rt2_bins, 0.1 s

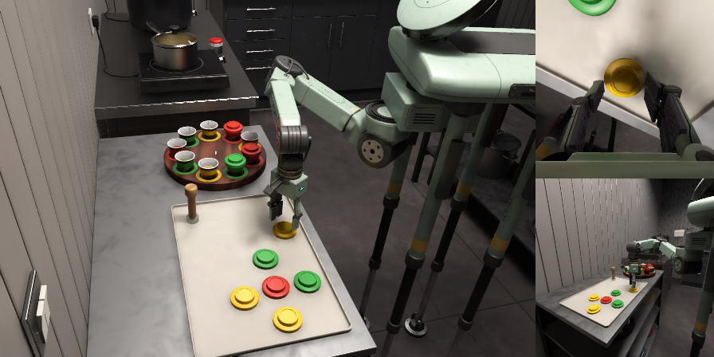R 502 148 852, 0 0 -100, 71 -71 0, 57. Base. Camera 626 1120 1657, -6 -82 -57, -100 4 5

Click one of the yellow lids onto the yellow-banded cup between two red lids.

0 128 128 124 128 128 128 134 128 128 128
